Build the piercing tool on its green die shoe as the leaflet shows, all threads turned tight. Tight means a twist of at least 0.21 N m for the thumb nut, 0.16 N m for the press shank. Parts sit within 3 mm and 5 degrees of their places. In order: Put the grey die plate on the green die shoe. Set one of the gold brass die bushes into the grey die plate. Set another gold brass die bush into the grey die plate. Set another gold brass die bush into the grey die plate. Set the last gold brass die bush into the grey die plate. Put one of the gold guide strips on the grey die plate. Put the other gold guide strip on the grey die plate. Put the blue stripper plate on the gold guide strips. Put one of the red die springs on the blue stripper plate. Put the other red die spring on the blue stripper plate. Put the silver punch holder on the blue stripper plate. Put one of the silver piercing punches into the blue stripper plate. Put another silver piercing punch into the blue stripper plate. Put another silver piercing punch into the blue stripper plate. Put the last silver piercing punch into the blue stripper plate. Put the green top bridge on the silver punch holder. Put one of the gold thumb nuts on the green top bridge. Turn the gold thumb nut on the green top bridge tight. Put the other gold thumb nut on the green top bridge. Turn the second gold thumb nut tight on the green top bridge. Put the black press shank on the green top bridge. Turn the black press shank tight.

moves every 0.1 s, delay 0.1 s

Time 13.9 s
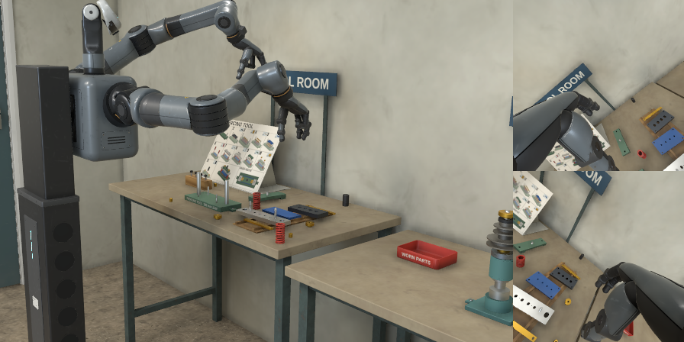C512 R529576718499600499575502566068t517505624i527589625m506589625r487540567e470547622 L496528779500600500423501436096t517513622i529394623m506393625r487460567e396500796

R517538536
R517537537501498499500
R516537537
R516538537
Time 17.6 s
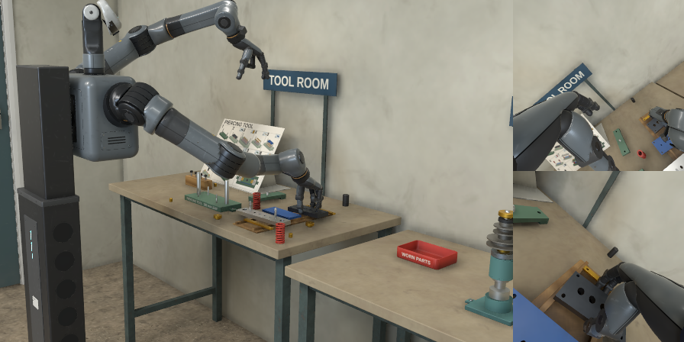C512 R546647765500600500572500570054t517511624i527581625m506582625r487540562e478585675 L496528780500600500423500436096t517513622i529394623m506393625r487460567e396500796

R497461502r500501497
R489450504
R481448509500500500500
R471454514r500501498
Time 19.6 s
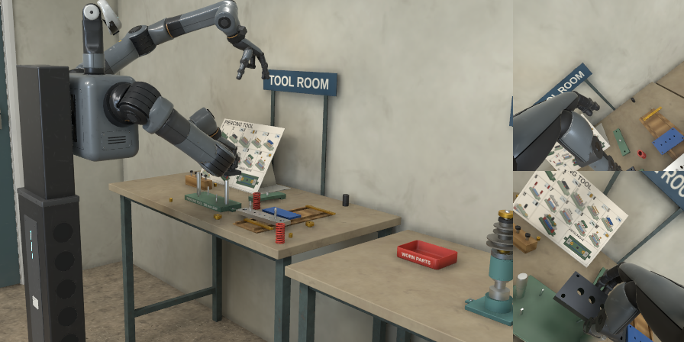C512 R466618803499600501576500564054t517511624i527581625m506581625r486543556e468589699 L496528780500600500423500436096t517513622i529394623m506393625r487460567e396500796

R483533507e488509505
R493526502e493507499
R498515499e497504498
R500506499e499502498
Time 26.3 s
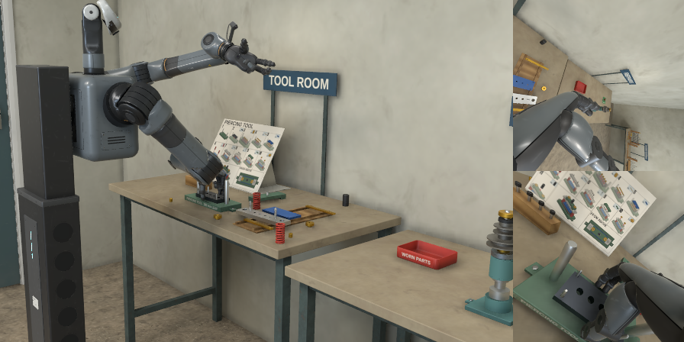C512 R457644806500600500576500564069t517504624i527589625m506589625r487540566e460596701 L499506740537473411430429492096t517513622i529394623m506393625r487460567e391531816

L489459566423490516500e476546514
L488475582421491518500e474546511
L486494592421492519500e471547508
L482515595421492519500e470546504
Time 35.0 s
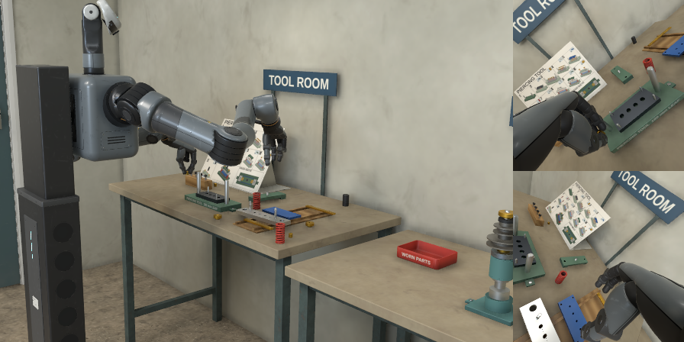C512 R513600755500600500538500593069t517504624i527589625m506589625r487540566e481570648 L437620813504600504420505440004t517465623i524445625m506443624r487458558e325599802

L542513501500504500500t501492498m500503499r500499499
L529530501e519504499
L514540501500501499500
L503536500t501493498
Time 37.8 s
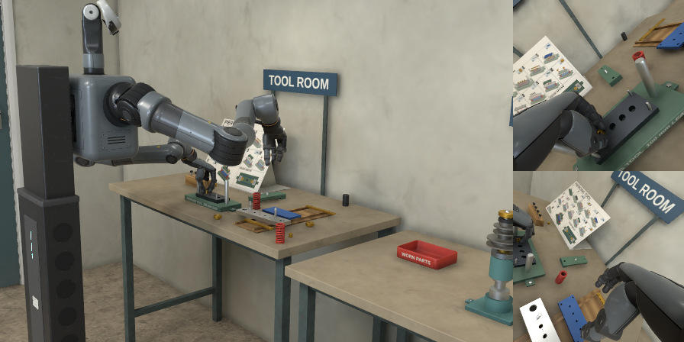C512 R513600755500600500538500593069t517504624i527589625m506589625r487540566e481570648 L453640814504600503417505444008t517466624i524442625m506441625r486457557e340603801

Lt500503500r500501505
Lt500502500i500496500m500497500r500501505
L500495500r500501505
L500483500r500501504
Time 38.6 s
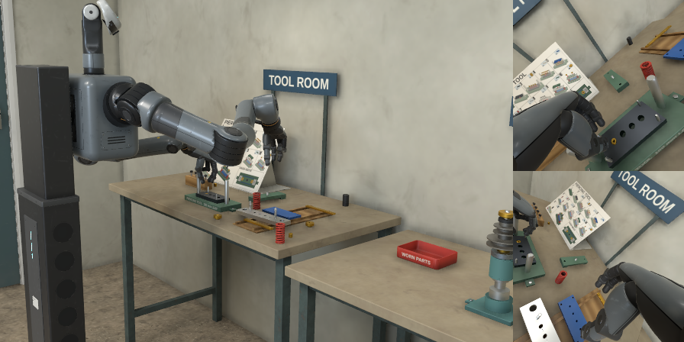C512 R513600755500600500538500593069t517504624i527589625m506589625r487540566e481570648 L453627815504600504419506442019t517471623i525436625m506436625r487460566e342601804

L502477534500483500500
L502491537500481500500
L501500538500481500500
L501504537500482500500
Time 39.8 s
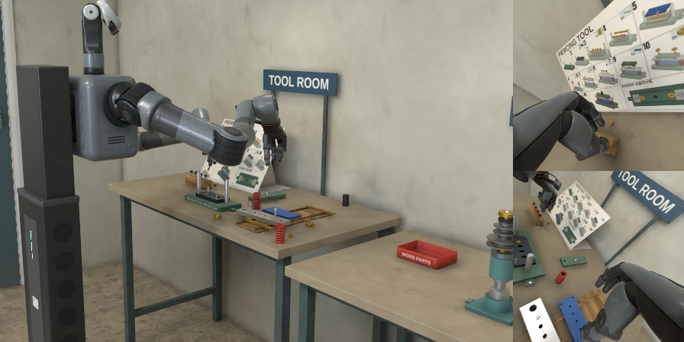C512 R513600755500600500538500593069t517504624i527589625m506589625r487540566e481570648 L454621862501600505487505401019t517471623i525436625m506435625r487460567e365593809

L501515535501482500500
L501528529501485500500
L501536520501490500500
L500532510501495500500
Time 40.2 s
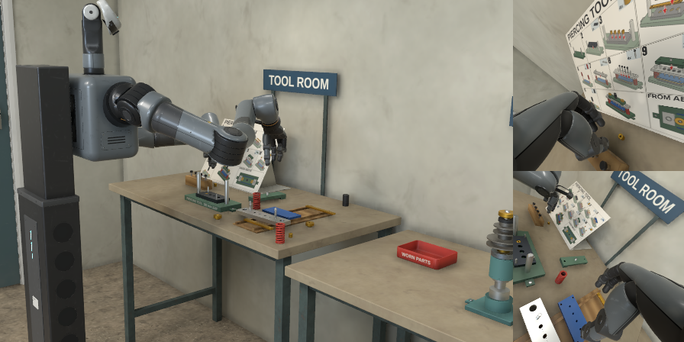C512 R513600755500600500538500593069t517504624i527589625m506589625r487540566e481570648 L455629877499600505513505401019t517471623i525436625m506435625r487460567e377587808

L500521503
L500511500
L500505499
hold
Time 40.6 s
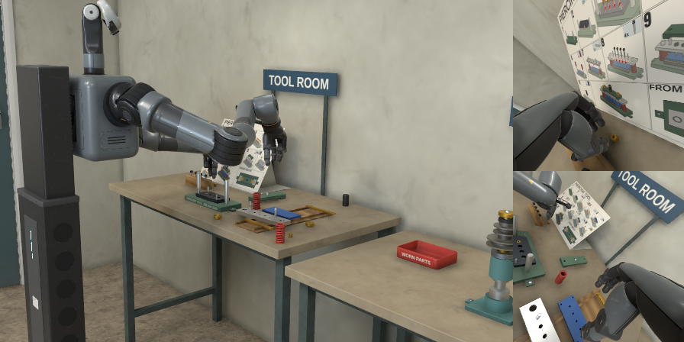C512 R513600755500600500538500593069t517504624i527589625m506589625r487540566e481570648 L455639880499600506517506402019t517471623i525436625m506435625r487460567e381587806

hold
hold
hold
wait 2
L503507501
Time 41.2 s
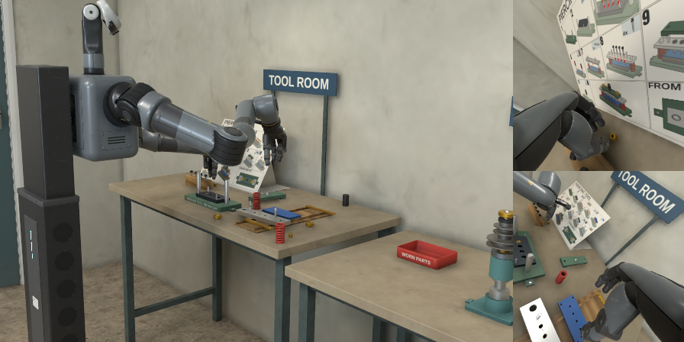C512 R513600755500600500538500593069t517504624i527589625m506589625r487540566e481570648 L455639880499600506517506402019t517471623i525436625m506435625r487460567e381587806

L507515502
L507518501
L504515500t500497500i500504500m500503500
L501511499t500495500i499506500m500505500
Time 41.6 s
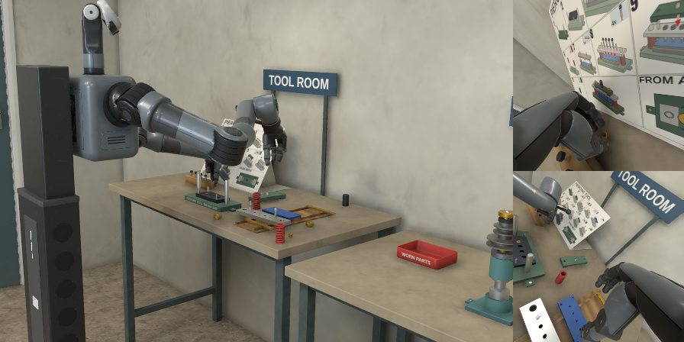C512 R513600755500600500538500593069t517504624i527589625m506589625r487540566e481570648 L457645880499600506517506402019t517471623i525436625m506435625r487460567e386585804

L500505500500500499500m500505500
Lt500496500i499506500m500505500
L500501500t500496500i499506500m500505500
L500501500t500496500i499506500m500505500
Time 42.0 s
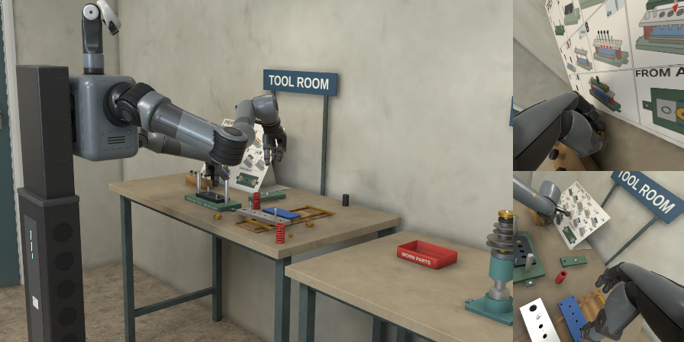C512 R513600755500600500538500593069t517504624i527589625m506589625r487540566e481570648 L457647880499600506517506402008t517466624i524442625m506441625r487460567e387585803

Lt500499499i500502499m500501499
Lt500495498i500503498m500502498r500500499
Lt501491497i500504498m500503498r500500497
hold
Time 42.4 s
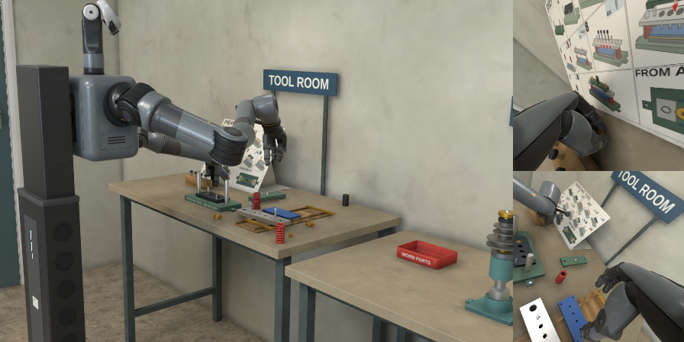C512 R513600755500600500538500593069t517504624i527589625m506589625r487540566e481570648 L457648880499600506517506402005t517465623i524445625m506443624r487460566e387585803

Lt501493498r500500497
Lr500500497
L500497500
L500493500r500500497
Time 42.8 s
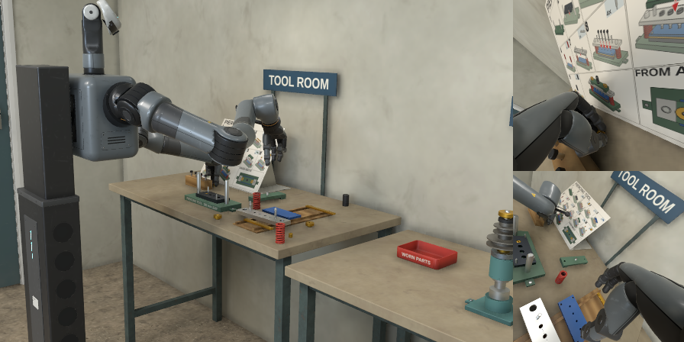C512 R513600755500600500538500593069t517504624i527589625m506589625r487540566e481570648 L457648880499600506517506402004t517464623i524445625m506443625r487459562e387585803

L500483500
L499473498500501500500m500504498r500500497
L499463489499505500500
L499459478499509500500e472509511
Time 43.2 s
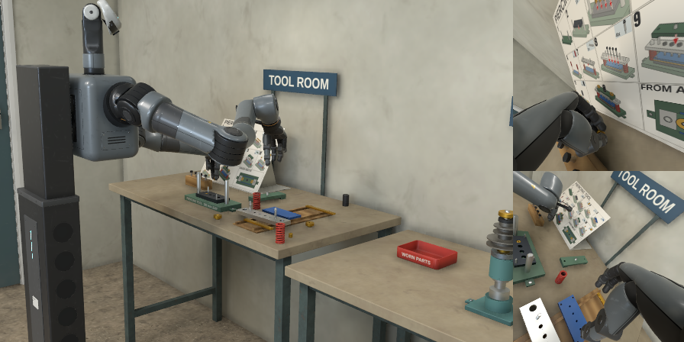C512 R513600755500600500538500593069t517504624i527589625m506589625r487540566e481570648 L457639879500600506515506401004t517464623i524445625m506443624r487459559e384586805

L499469467500513500500r500499498
L499484459500517501500
L499495456500519501500
L500499456500519500500r500498499
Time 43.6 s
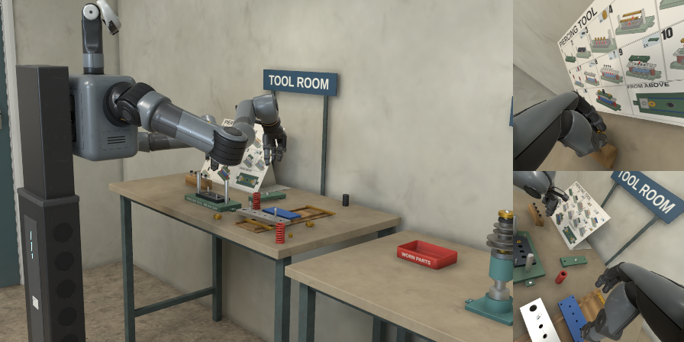C512 R513600755500600500538500593069t517504624i527589625m506589625r487540566e481570648 L457627864501600506494506400004t517464623i524445625m506443624r487459557e371592807

L500500455499519500500
L500500456499519500500e478510497
L499500456499518500500e479508498
L499500456499518500500
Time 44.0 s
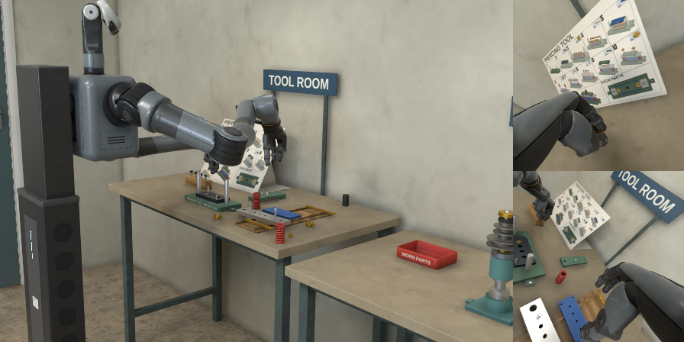C512 R513600755500600500538500593069t517504624i527589625m506589625r487540566e481570648 L457627845503600506466506406004t517464623i524445625m506443624r486457556e360598805

L500500456499519500500
L500500456500519500500
L500499456500518500500
L499501457499518500500
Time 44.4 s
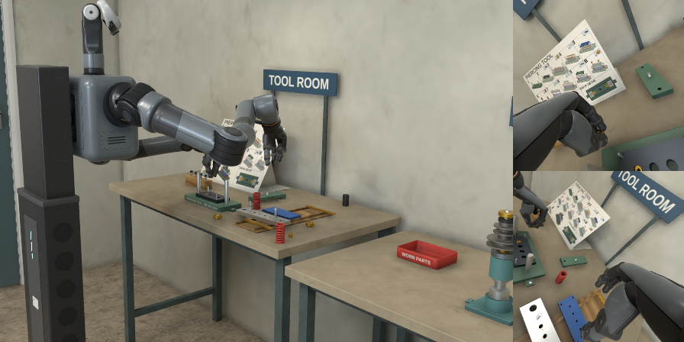C512 R513600755500600500538500593069t517504624i527589625m506589625r487540566e481570648 L457627826504600505441507419004t517464623i524445625m506443624r486457556e352601803

L499509461499517500500
L500517467499514500500e489503497
L500521479499508500500e492502497
L500520492500503500500
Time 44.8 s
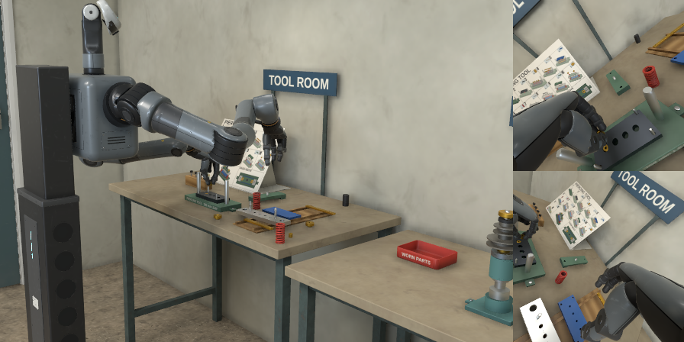C512 R513600755500600500538500593069t517504624i527589625m506589625r487540566e481570648 L457632810505600503424506435004t517464623i524445625m506443624r486457556e347603801

L500514499500501500500
L500506500
hold
L500500500
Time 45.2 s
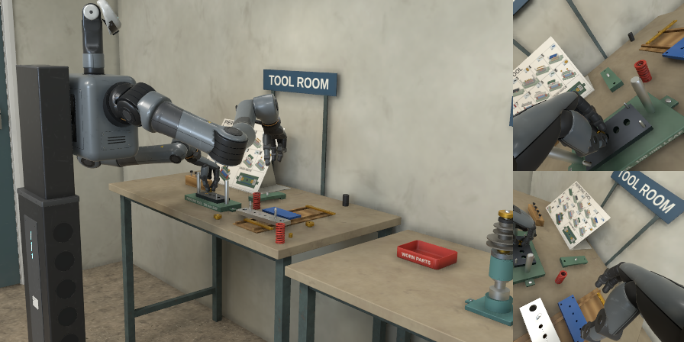C512 R513600755500600500538500593069t517504624i527589625m506589625r487540566e481570648 L457637809505600503423506436004t517464623i524445625m506443624r486457556e346604800

hold
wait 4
L500503500
L500507499
L500507499t499493498m500503499
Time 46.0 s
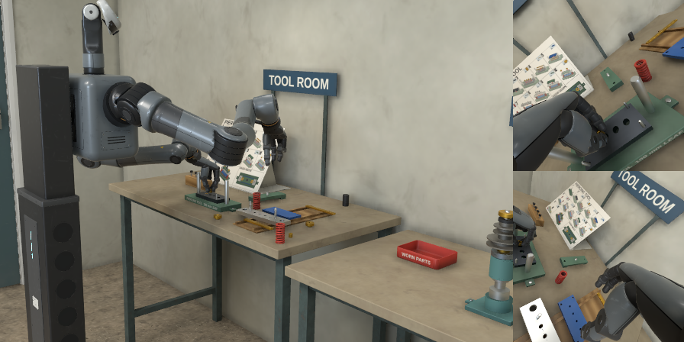C512 R513600755500600500538500593069t517504624i527589625m506589625r487540566e481570648 L457638809505600503423506436004t517464623i524445625m506443624r486457556e346604800

L500505500
L500503500
hold
hold
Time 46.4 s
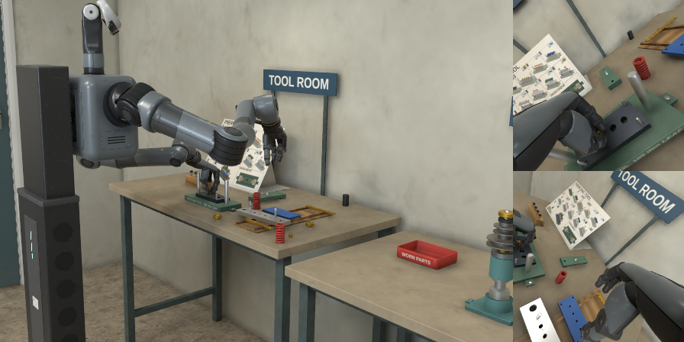C512 R513600755500600500538500593069t517504624i527589625m506589625r487540566e481570648 L457640809505600503423506436004t516464623i524446625m506443625r486457556e346604800

L500500500500501500500t501495499i500502499m500503499
L500499500500502500500t500498500i500501500m500501500
L500499500500501500500t500501500i500499500m500499500
L500499500500499500500t500501500i500499500m500499500
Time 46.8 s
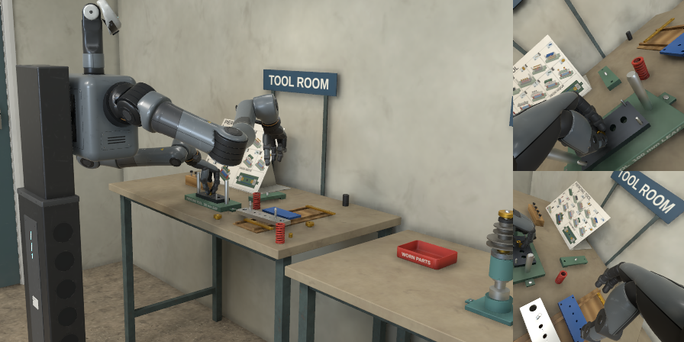C512 R513600755500600500538500593069t517504624i527589625m506589625r487540566e481570648 L457640809505600503422506437005t516465623i524445625m506442625r486457556e346604800

L500499500500498500500t500502500i500498500m500498500
Lt500502500i500497500m500497500
Lt500505500i501493500m500495500r500501502
Li501493500r500502506
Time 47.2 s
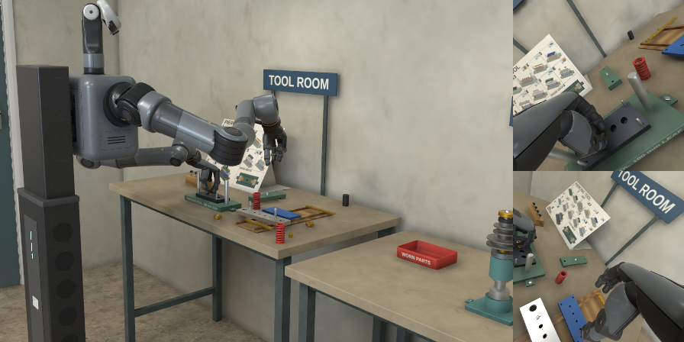C512 R513600755500600500538500593069t517504624i527589625m506589625r487540566e481570648 L457639809505600503423506436010t516467623i524443625m506439625r486457556e346604799

Lt501502500r500503506
R500499499i500499500m500498500 L499499500r500502507
R500491497500501500500t500506500i499493500m500493500 L499490500t501500500r500501505
R501482494500503500500t500511500i499489500m500488500 L499479501r500500504
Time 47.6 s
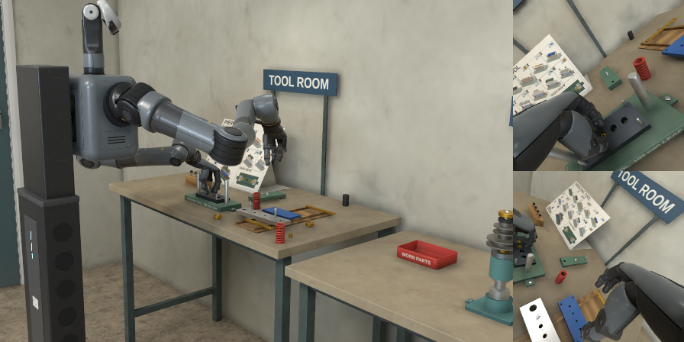C512 R513600755500600500538500593068t517504624i527589625m506588625r487540566e481570648 L457639809505600503424506436018t517470623i525436625m506436625r487460564e346604800

R503489485501509499500t500511500i499489500m500488500 L497467505500501500500
R506504475501514499500t500510500i499489500m500487500 L494459511500503500500
R508515469501516499500t500509500i499488500m500487500 L488458519500505501500e493484519
R508518468501517499500t500509500i499488500m500494500 L483464527500506501500
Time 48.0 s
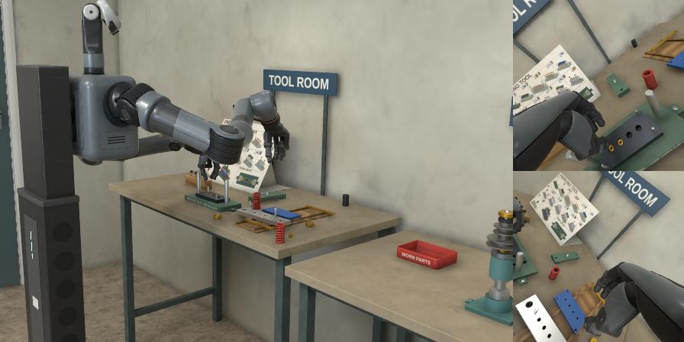C512 R515598747501600501552499586041t517516624i526575625m506573625r487540566e479568642 L455624812505600503422506438018t517470623i525436625m506436625r487460566e346602803

R507519469500518500500t500510500i499494500m500494500 L479471535499508501500
R507520470500518500500t500502499i500498499m500496499 L476478539499509501500
R508520470500517499500t501513497i499492498m500490497r500500499 L476481540499509501500
R508519469500517499500t500503500i500498500m500499500r500500501 L476482540500509501500
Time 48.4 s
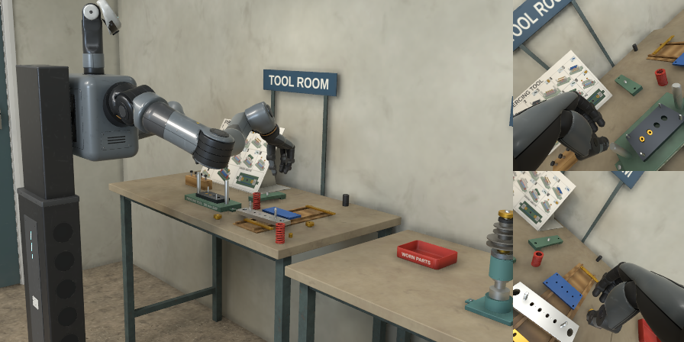C512 R519606733502600502573498569024t517525624i525566624m506565625r487540566e472569631 L445612827504600502415504448018t517470623i525436625m506436625r487460566e338594811

R509519468501517499500t500508499i500497500m500497499r500500499 L476481540500509501500
R509520469501517499500t499496501i500503501m500504501r500500501e485502484 L475481540500508501500
R508520470500517499500t499499500 L475481540499508501500
R508519470500517499500t499498501 L476482540499509501500
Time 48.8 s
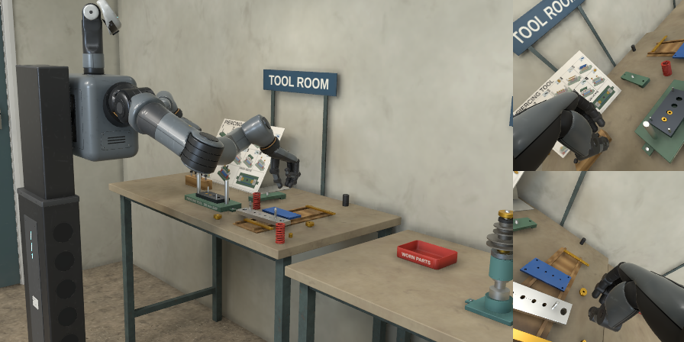C512 R523615719504600502588496547017t517530623i525563624m506563624r487540566e465571623 L435603845503600501408503460018t517470623i525436625m506436625r487460566e328585815

R508523469500517499500 L476482540500509501500
R508528469500517499500 L476482540500509501500
R507535476500514500500 L477486538500509501500
R505541483500510500500 L478492536500508501500
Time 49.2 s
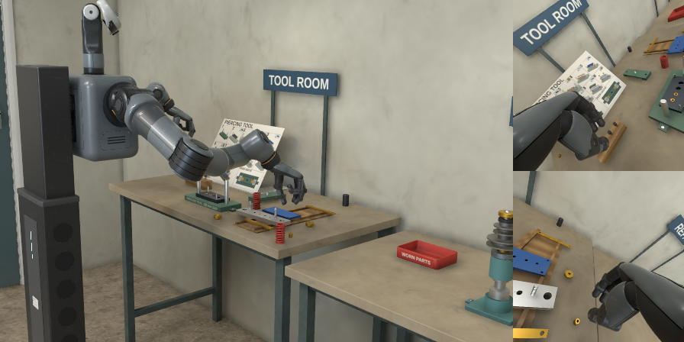C512 R526626706505600501597494524019t516529624i525565625m506565624r487540567e458575619 L424596862501600500404501473018t517470623i525436625m506436625r487460566e324577818

R503535491500505499500 L486503525500505501500
R501525497 L494513511500502501500
R500514499 L498512502
R500506500 L499506500
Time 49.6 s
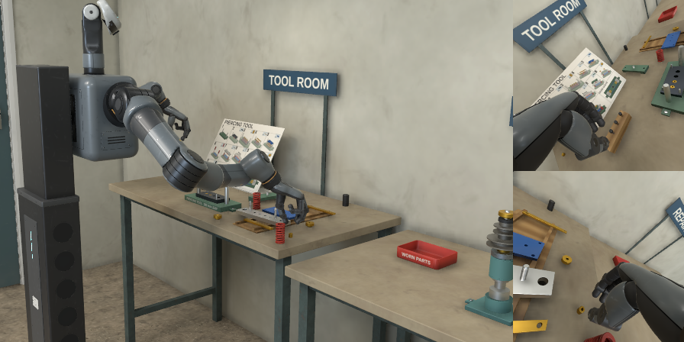C512 R527639703506600501598494517019t516529624i525565625m506565624r487540567e454582620 L419598871500600500402500480018t517470623i525436625m506436625r487460566e324575820

L500502500
R500500500
R500500500
hold
hold
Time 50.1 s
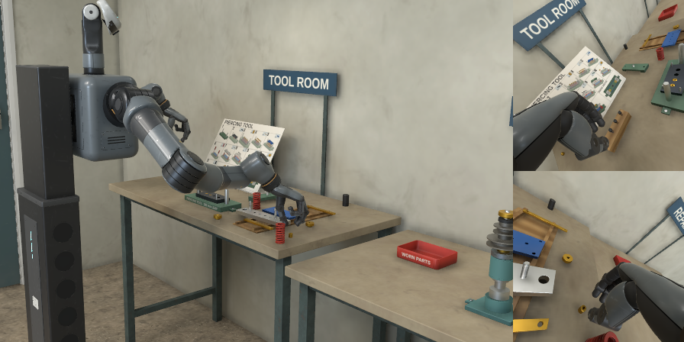C512 R527640703506600501598494517019t516529624i525565625m506565624r487540567e454582620 L419599871500600500402500479018t517470623i525436625m506436625r487460566e324575819

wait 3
R499509504e502503504
R498518506500501500500e501508507
R499520505
R500517503t500504500i500497500m500498500
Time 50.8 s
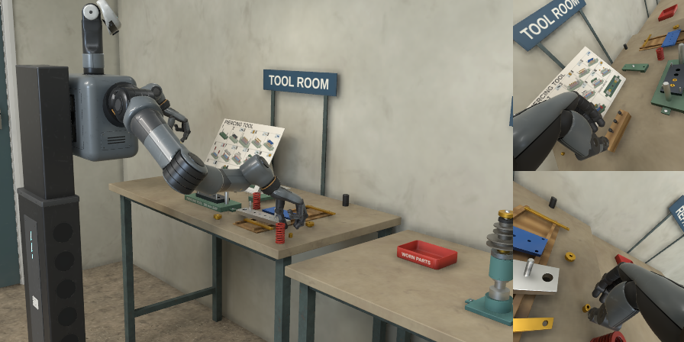C512 R527644704506600501598494517019t516529624i525565625m506565624r487540567e454584622 L419599871500600500402500479018t517470623i525436625m506436625r487460566e324575819

R500511501t500506500i499495500m500495500
R499506500t500506500i499494500
Rt500505500i499494500m500495500
R500501500t500505500i499494500m500495500
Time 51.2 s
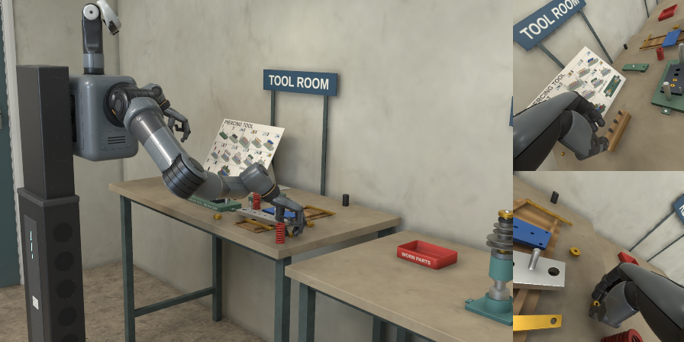C512 R527649705506600501598494516010t516534624i525560625m506561624r487540567e453587623 L419599871500600500402500479018t517470623i525436625m506436625r487460566e324575819

Rt500503500m500495500
Rt500500499i500499499m500498500
Rt501506498i500496498m500499499r500500499
Rt502510497i500495498m500498498r500500497
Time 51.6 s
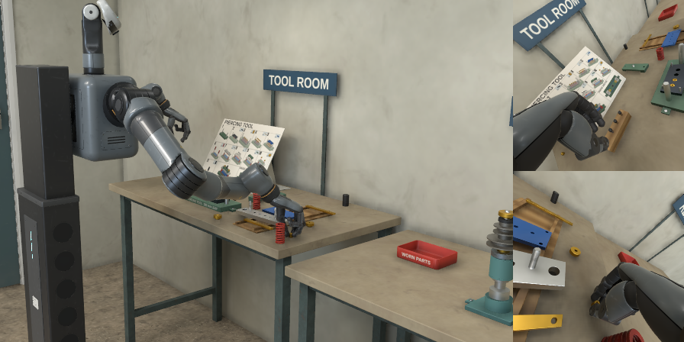C512 R527649705506600501598494516005t516535624i524557625m506557625r487540567e453587624 L419599871500600500402500479018t517470623i525436625m506436625r487460566e324575819

hold
Rr500500497
Rm500497499r500500497
R500498500t501508498r500500497
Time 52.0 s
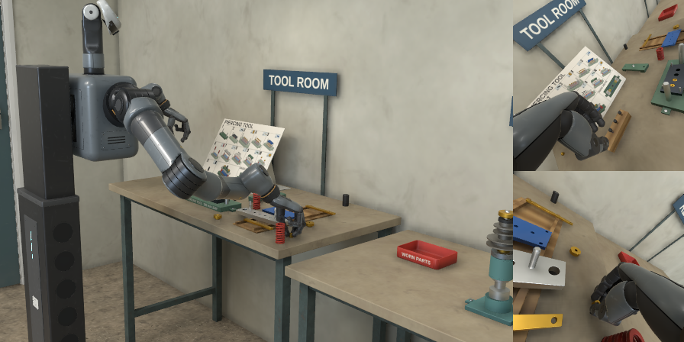C512 R527650705506600501598494516004t517537624i524557625m506557624r487540564e453587624 L419599871500600500402500479018t517470623i525436625m506436625r487460566e324575819

R500494500r500500497
R499483501
R497473504500499500500r500500497
R489468516500497501500
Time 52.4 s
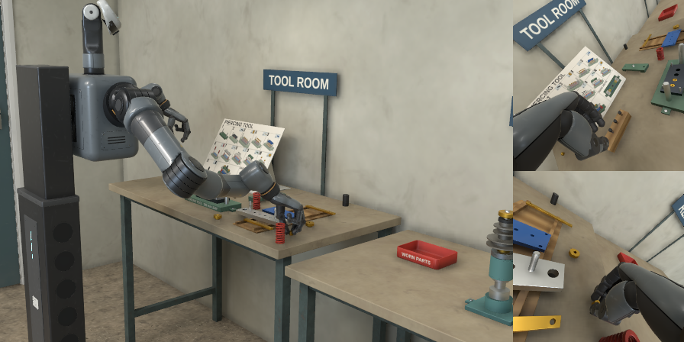C512 R527646705506600501598494516004t517537624i524557625m506557624r487540560e454586623 L419599871500600500402500479018t517470623i525436625m506436625r487460566e324575819

R480469528500495500500e511495505
R475475537500493500500r500501498
R472482542500491500500
R470485544500491500500
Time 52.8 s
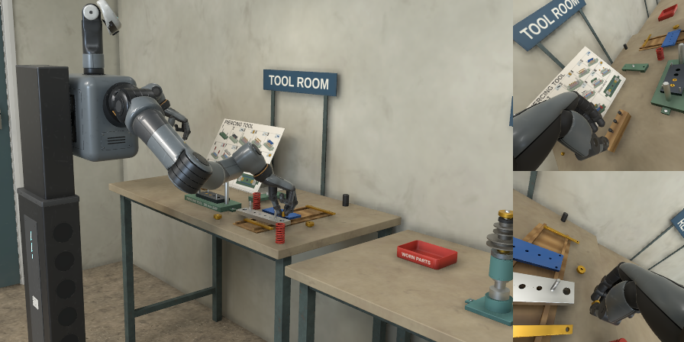C512 R519633716506600502597494523004t517537624i524557625m506557624r487540558e458584625 L419599871500600500402500479018t517470623i525436625m506436625r487460566e324575819

R470485544500492500500r500502499
R470485544500492500500e513510529
R470486544500491501500e514508531
R471486544500491501500
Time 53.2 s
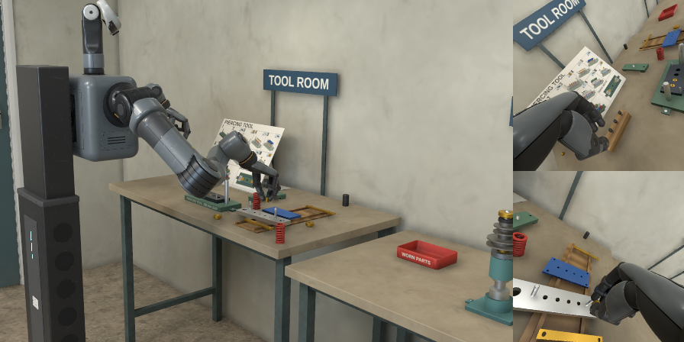C512 R506627735506600502593494536004t517537624i524557625m506557624r486543556e463589636 L419599871500600500402500479018t517470623i525436625m506436625r487460566e324575819

R471486544500491500500
R470485544500491500500
R470485544500492500500
R471485544501492500500e508503542
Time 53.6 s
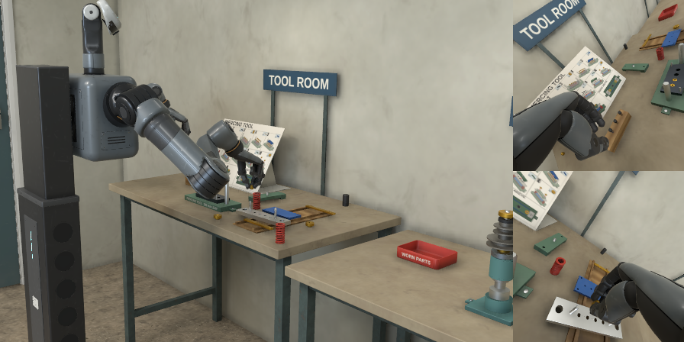C512 R493620755505600503587494548004t517537624i524557625m506557624r486543556e468594652 L419599871500600500402500479018t517470623i525436625m506436625r487460566e324575819

R471485544501491501500e507500542
R471486543500491501500e504499543
R470487544500491500500e501498544
R470494544501492500500e498497542
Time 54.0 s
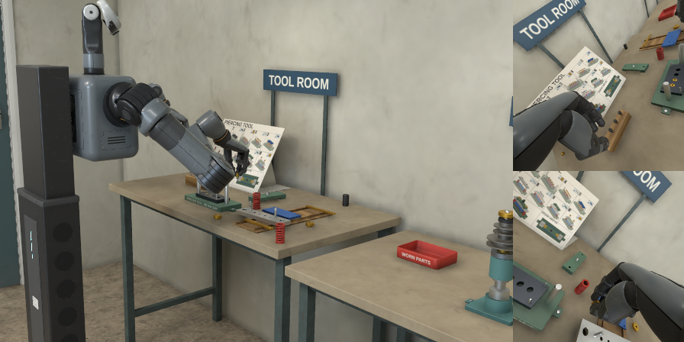C512 R480614774505600503580494559004t517537624i524557625m506557624r486543556e470594672 L419599871500600500402500479018t517470623i525436625m506436625r487460566e324575819

R470504544501492500500
R474519538500492500500
R480534531500494500500
R487545520501496500500
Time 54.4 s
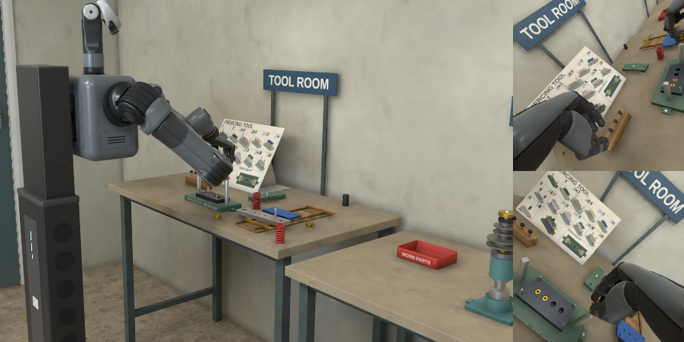C512 R467616793505600504572494569004t517537624i524557625m506557624r486543556e468594688 L419599871500600500402500479018t517470623i525436625m506436625r487460566e324575819

R494547510e491509499
R498539503501499501500
R500527499
R500515499
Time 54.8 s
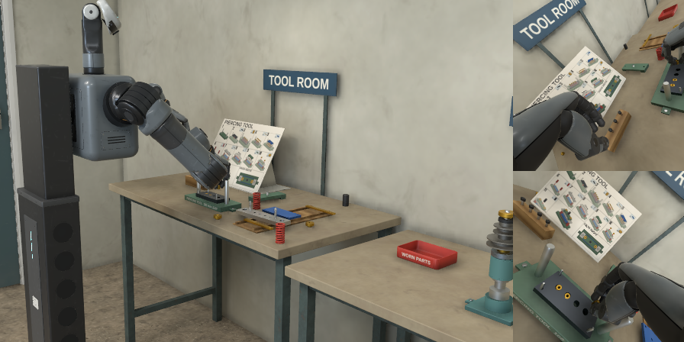C512 R463634799504600504570494572004t517537624i524557625m506557624r486543556e464597691 L419599871500600500402500479018t517470623i525436625m506436625r487460566e324575819

R500506499
hold
R501500500
R501500500
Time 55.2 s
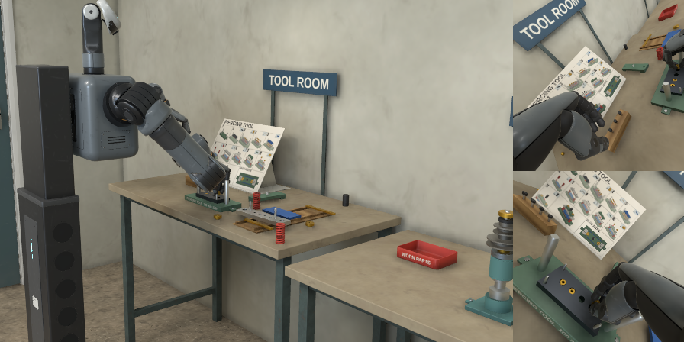C512 R463638799504600504569494572004t517537624i524557625m506557624r486543556e463598690 L419599871500600500402500479018t517470623i525436625m506436625r487460566e324575819

hold
hold
Rt500508497
hold
hold
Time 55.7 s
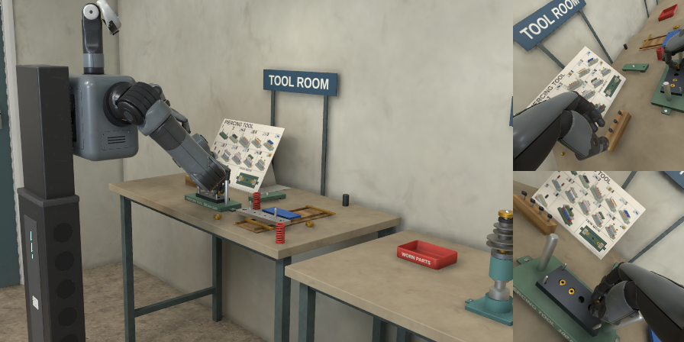C512 R463638799504600505570494572004t516537624i524557625m506557624r486543556e463598690 L419599871500600500402500479018t517470623i525436625m506436625r487460566e324575819

R499503499
R499507499
R499507499
R500506500t501505499i500496499m500498499r500500501
